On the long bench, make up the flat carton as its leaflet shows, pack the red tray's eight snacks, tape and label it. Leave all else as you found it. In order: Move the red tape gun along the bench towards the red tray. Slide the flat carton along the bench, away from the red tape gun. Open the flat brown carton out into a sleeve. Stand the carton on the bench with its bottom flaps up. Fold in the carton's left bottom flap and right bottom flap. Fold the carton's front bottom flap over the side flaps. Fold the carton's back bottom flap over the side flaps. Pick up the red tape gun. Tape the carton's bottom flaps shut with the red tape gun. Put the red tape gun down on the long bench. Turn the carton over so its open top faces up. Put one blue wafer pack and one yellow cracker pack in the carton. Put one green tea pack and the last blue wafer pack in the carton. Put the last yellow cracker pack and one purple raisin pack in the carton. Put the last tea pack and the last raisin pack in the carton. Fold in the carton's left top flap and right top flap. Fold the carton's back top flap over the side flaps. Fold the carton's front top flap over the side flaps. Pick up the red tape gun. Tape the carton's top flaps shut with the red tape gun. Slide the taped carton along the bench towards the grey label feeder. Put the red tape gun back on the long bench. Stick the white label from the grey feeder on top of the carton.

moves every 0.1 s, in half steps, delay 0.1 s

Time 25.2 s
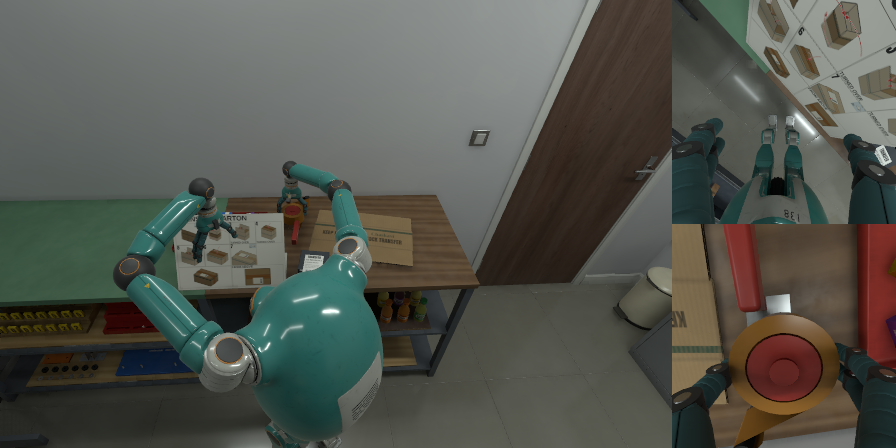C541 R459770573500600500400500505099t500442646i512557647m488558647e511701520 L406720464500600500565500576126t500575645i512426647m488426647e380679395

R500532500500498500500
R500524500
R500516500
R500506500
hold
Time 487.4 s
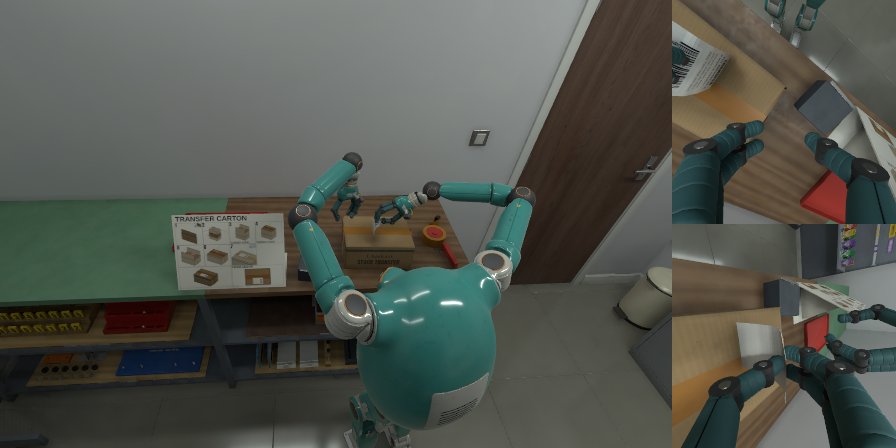C541 R552731517421562498439421498000t500493645i512507647m488506647e668684493 L516724514493600495420492440044t500531645i512470646m488470647e481680455

R534520500500502500500 L517514500
R537530501 L533530501
R536532502 L546542502
R531534503 L556550503
R526534502 L561556504
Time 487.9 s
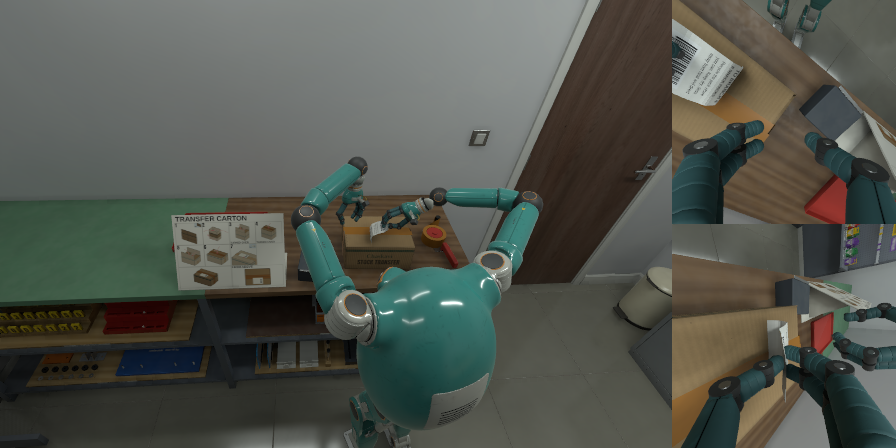C541 R561738517421562498438421499000t500493645i512507647m488506647e674687489 L523730514493600495420492440044t500531645i512470646m488470647e485683457

R520532501 L563560502
R513526501 L553560502
R507518500 L540554501
R504510499 L526548499
L517542500
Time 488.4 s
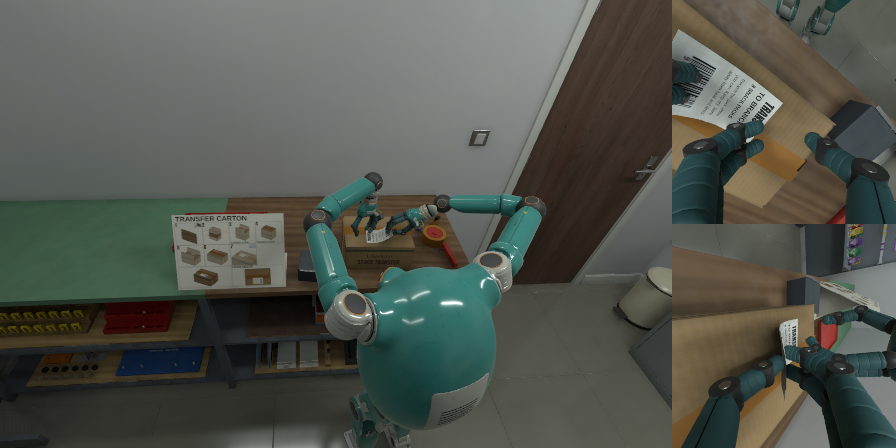C541 R566746518421562498438421499000t500493645i512507647m488506647e677690488 L538746515493600495420491440044t500531645i512470646m488470647e493692461

R500502500 L510534500e502512503
L504524499e498506501
L500522497i500497501m500497501
Li500495502
L498520497m500495502
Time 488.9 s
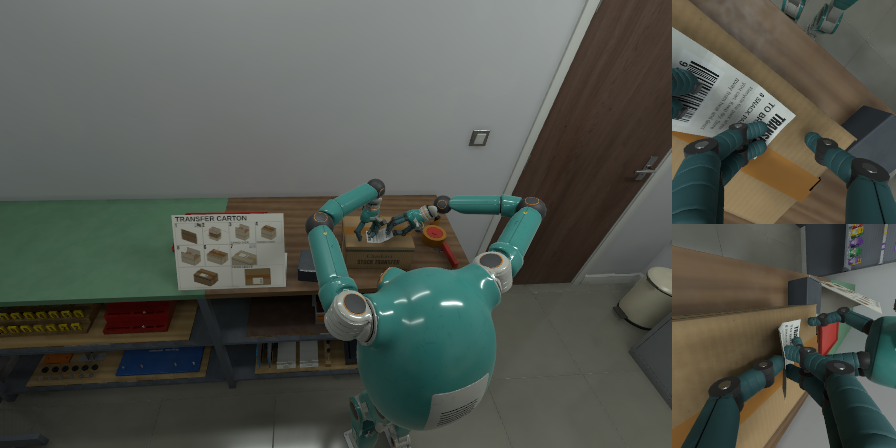C541 R566747517421562498438421498000t500492645i512506647m488506647e677691488 L541751515494600497420493440040t500531645i512474645m488474645e494694462

L498520497497502502500i500494503m500494503
Li500493503m500493503
Li500492503m500492503
Li500491503m500491503
R500496503 Li500490504m500490504
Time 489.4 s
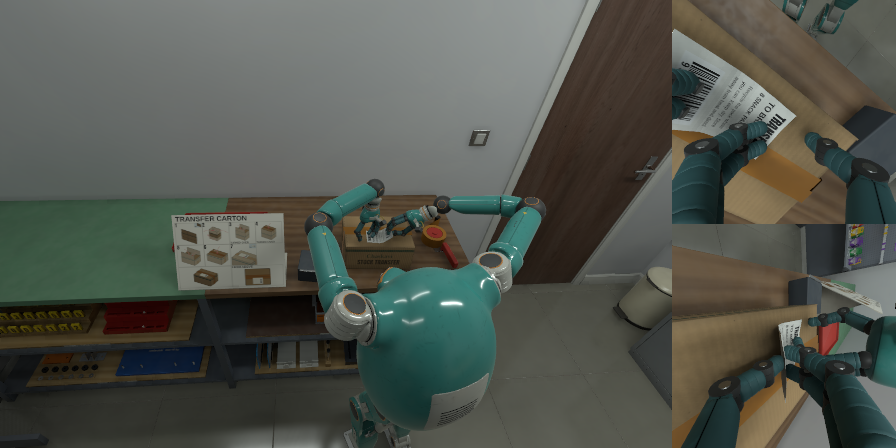C541 R566747517421562498438421499000t500492645i512506647m488506647e677691488 L541751516495600497420494440040t500531645i512474645m488474645e493694462

Li500489504
R500496503 Li500488504m500489504
Li500488504m500488504
Li500487503
Li500487503m500488503
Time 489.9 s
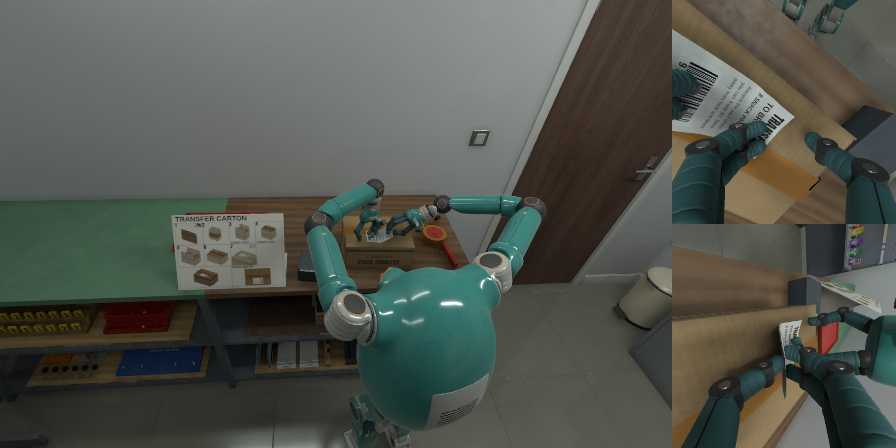C541 R566746517421562498438421498000t500492645i512506647m488506647e677691488 L540751515495600497420494440041t500531645i512473646m488473646e493694462

R498498501501500494500t500502500i500497499m500498499 Li500486503m500487503
R496498501500500483500t500501500i500499500m500499500
R491496501500498473500t500498500i500502500m500502500e465460517 Li500485503m500486503
R488496501500498466500t500497500i500503500m500503500e452452522
R490498500501500463500t500496500i500504500m500504500 Li500484503m500485503
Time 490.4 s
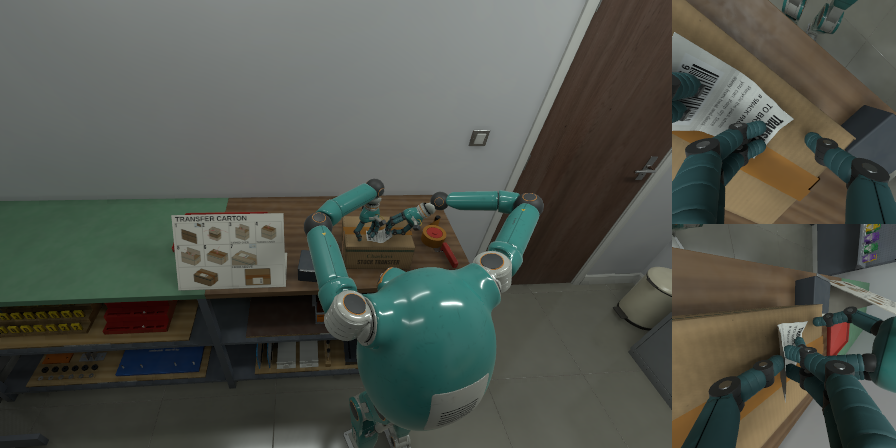C541 R565746517429570498430429498000t500492645i512507647m488507647e673686490 L540751515495600497420494440042t500531645i512473646m488472646e493694462

R493500500501500463500t500491500i500508500m500509500 Li500484503
R496504501499500464500t500491500 Li500483503m500485502
R500506500500500466500t500492500 Lm500484502
R504504502499500471500t500495500m500502500
R508504501500500478500 Li500483502m500484502
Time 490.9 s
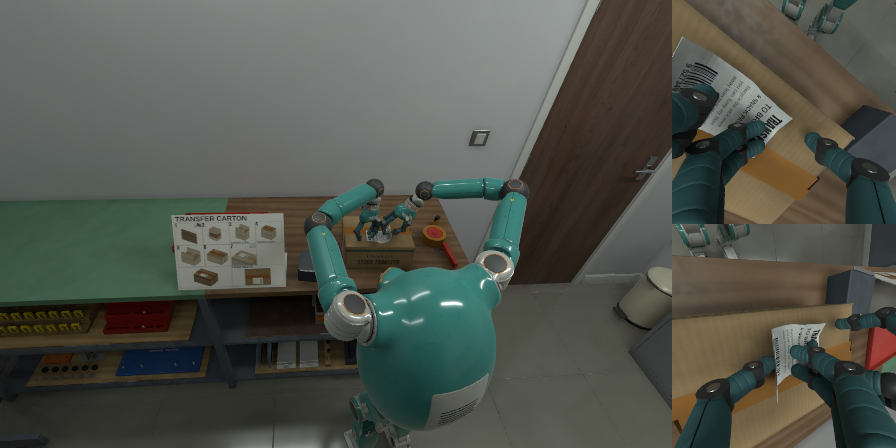C541 R564747518456590499410456497017t500481645i512515647m488515647e659677495 L540751515495600497420494440043t500531645i512472646m488471647e493694462

R511506502501500487500 Li500483502
R517504503t500499500 Li500482502
R522502504498500501500t500499500
R529500504499500506500t500499500
R537496504499500513500
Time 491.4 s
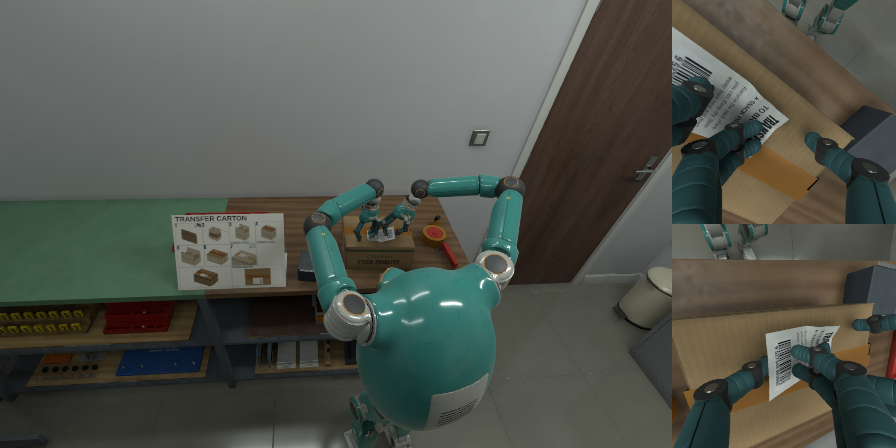C541 R567748518465594499406465497017t500481645i512516647m488516647e657676496 L540751515496600497420495441047t500531645i512468646m488467647e493694462

R541492503499500520500 Li500489502m500493502
R537492504499500520500t500500501 Li500492502m500496502
Li500494502m500498502
Rt500502500 Li500495502m500500501
Li500496502m500501501
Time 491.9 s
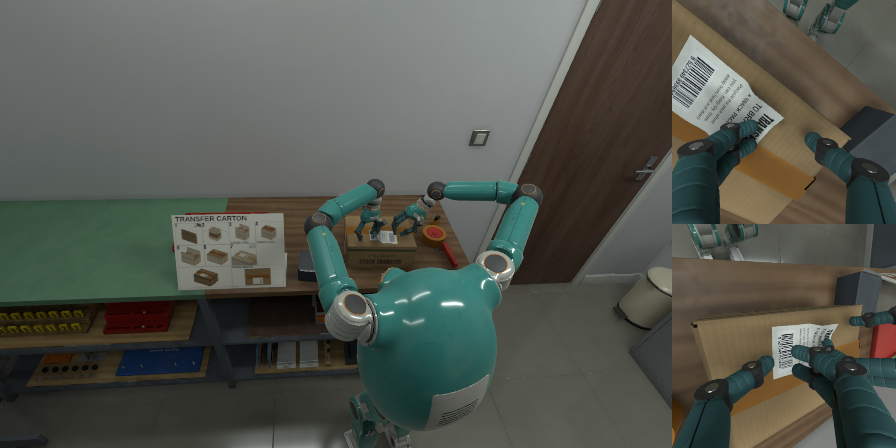C541 R575746518453588499412453497018t500481646i512516647m488516647e669678490 L541750515496600498419495441051t500531645i512464647m488462647e493694462

Rt500501500 Li500497502m500502501
Li500498502m500503501
Li500498502m500504501
R498504504 Li500499502m500505501
Li500499501m500506500
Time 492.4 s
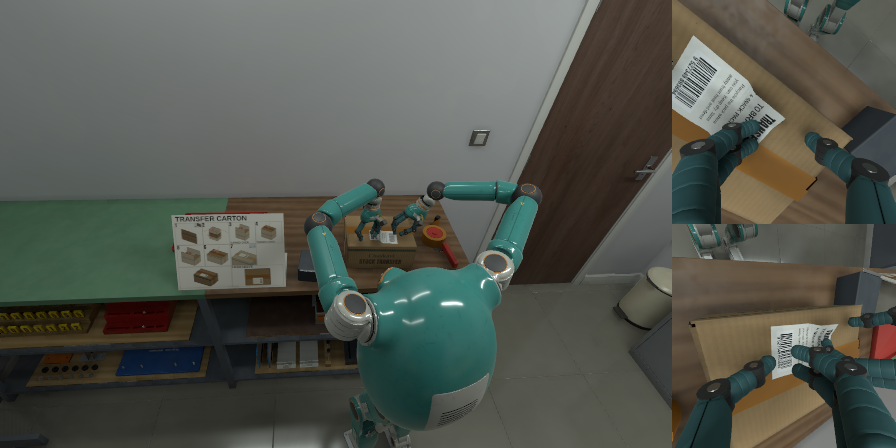C541 R575746518453588499412453497016t500483646i512516647m488516647e669678490 L542750515496600498419496441049t500531645i512466647m488464647e493694462

Li500500501m500507500
R500502503 Li500500501m500508500
Li500501501m500508500
R501502502 Lm500509500
R521502502500500510500 L492520496i500501501m500510500
R546502502499500523500 L495514496i500502500m500510499
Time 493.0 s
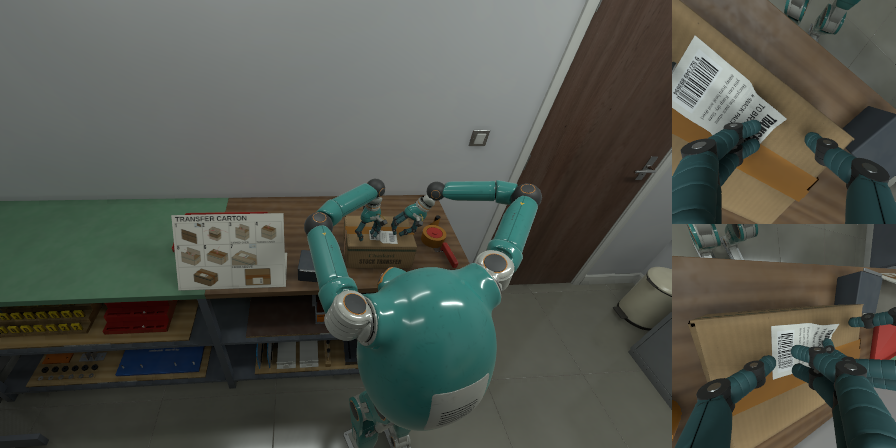C541 R575747518453588499412453497016t500483646i512516647m488516647e669679490 L542751515497600498419496441048t500531645i512467647m488466647e493694462

R564502501499500533500 L497506495m500509499
R573500500499500537500 L497498495i500504500m500503499
R579502498499502537500 L498492497i500505500m500497500
R580508500500502534500 L499484498m500495500
R582526509500500524500 L502482503i500501499
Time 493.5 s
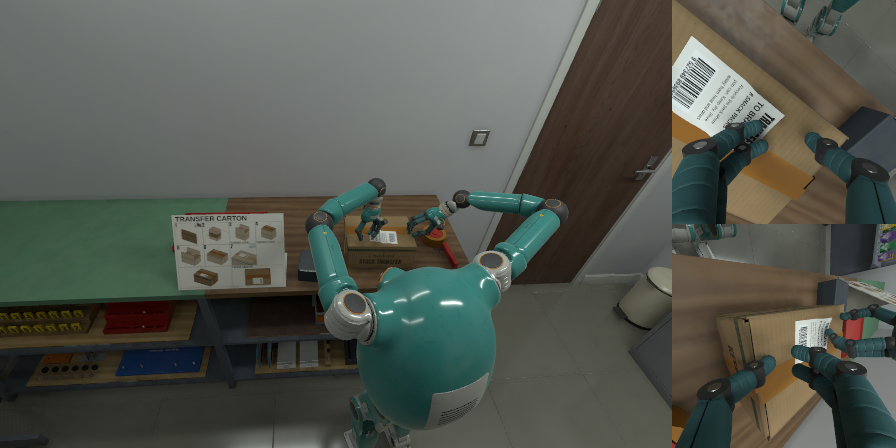C541 R592747517430571498429430498016t500483646i512516647m488516647e689684474 L541749515494600496420493441042t500531645i512469647m488475646e494693462

R578546514499498513500 L506484508m500497500
R551564513 L508488511
R514572510501500502500e490518524 L507492510i500499500
R485562506 L505498507
R470542502
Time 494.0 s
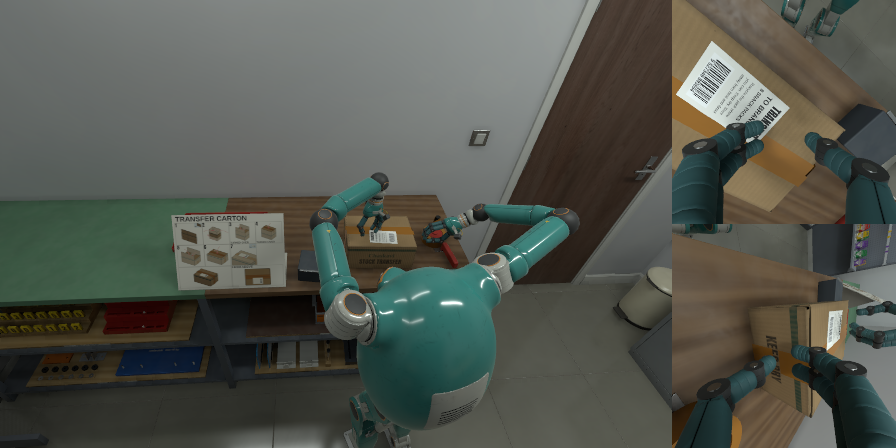C541 R607759520421561498439421499016t500483646i512516647m488516647e693687469 L543745517493600496420492441044t500531645i512470646m488470646e498691463

R467522499 L500500500
R472510498
R483504500
hold
hold
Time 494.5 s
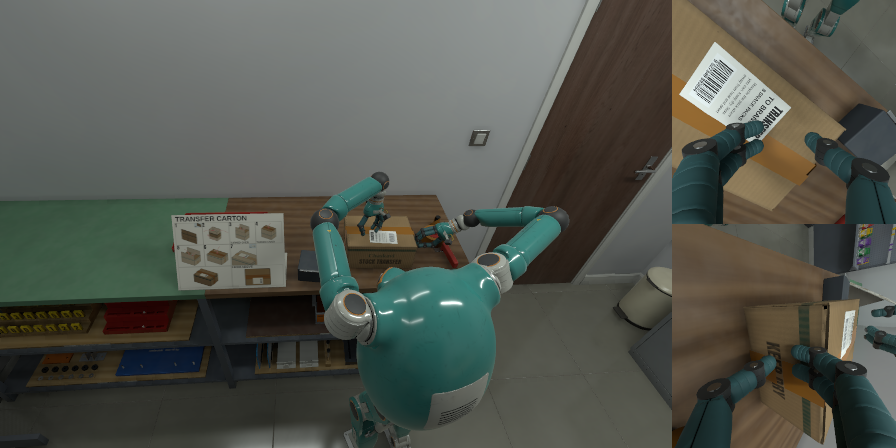C541 R600765520421561498439421498016t500483646i512516647m488516647e690690474 L543745517493600496420492441044t500531645i512470646m488470646e498691463

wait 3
R500502497 L500504500
hold
R502502499
hold
hold
L494514499
